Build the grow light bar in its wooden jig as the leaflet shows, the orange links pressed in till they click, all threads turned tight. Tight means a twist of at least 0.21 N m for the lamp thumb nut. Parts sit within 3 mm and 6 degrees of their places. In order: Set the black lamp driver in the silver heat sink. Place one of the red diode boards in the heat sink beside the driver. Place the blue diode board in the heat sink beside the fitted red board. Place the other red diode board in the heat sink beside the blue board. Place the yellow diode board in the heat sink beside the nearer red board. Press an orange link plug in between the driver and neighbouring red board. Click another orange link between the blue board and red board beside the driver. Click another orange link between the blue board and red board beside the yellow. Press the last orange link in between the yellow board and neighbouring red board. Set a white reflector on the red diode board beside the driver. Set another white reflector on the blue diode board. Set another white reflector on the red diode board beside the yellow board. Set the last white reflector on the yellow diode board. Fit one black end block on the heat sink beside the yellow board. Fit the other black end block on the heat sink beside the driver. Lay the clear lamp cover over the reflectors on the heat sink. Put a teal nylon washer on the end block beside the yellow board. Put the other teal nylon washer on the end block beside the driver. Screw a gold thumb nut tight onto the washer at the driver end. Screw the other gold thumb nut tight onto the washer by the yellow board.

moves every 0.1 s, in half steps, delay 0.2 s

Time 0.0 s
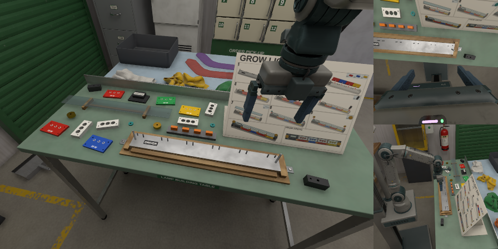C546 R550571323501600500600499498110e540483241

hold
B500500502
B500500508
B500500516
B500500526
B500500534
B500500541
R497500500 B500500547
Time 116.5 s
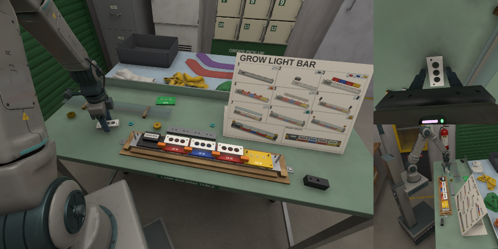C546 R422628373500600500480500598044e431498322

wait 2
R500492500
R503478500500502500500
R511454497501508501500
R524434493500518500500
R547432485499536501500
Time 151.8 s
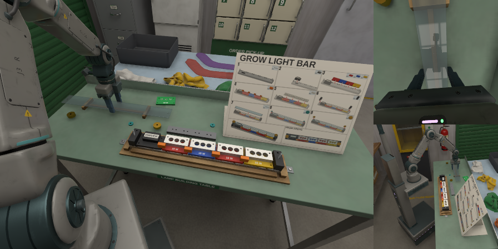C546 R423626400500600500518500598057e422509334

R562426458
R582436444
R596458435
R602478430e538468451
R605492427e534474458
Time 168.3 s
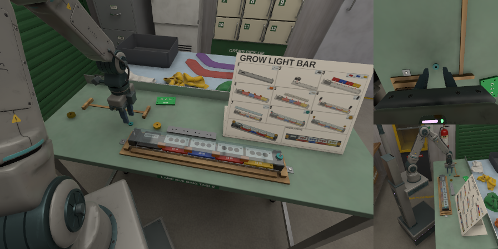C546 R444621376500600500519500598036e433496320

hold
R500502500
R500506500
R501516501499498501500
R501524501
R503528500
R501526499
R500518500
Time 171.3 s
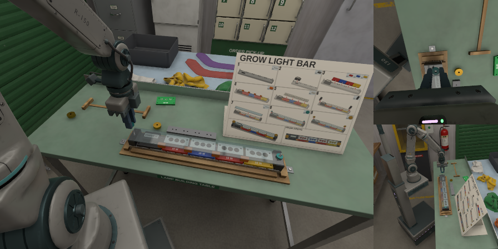C546 R455607352500600500518500598018e441485292

hold
R500502500
hold
hold
hold
hold
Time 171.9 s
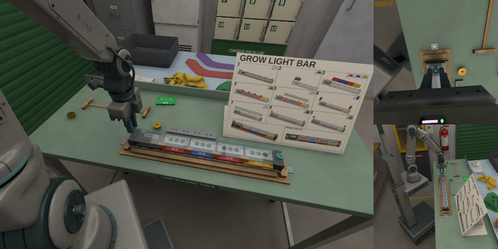C546 R456609350500600500518500598018e441485293

R500502500
R500504500
R500506500
R500506500
R500504500
R500504500
R500504500
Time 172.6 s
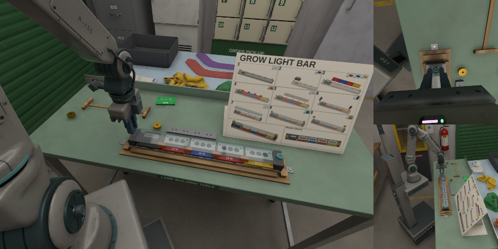C546 R456610350500600500518500598018e441485294

R500506500
R500508500
R500510500
R500512500
R500512500
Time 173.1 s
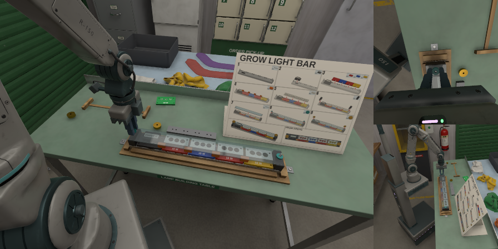C546 R456612350500600500518500598018e440486296

R500510500
R500506500
hold
hold
R500500500500500500512
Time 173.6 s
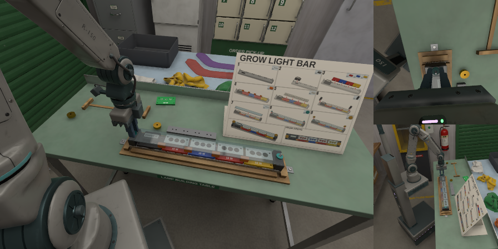C546 R456614350500600500518500598018e440487298

hold
hold
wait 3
R494490503
R486480508
R465476518
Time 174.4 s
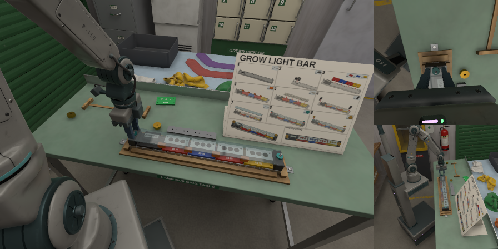C546 R456614350500600500518500598030e440487298

R443478528
R419486541
R402492549500500500518
R392498553
R388500555
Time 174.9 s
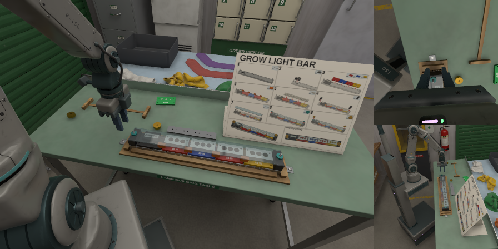C546 R444609356500600500518500598030e437486297

R388500555
R388500555
R388502555e442526538
R388506555
R390518553
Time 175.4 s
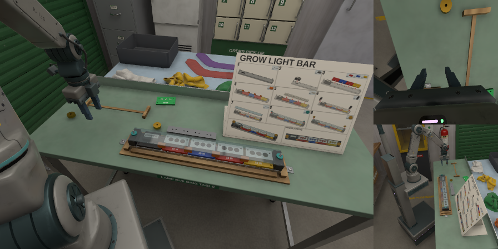C546 R414609370500600500518500598048e425491306

R395532551
R414544544
R432548534
R459538521
R480526511
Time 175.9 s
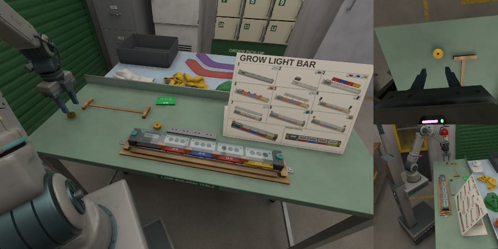C546 R385615383500600499518501598048e409502319

R494514503
R499506501
hold
hold
hold
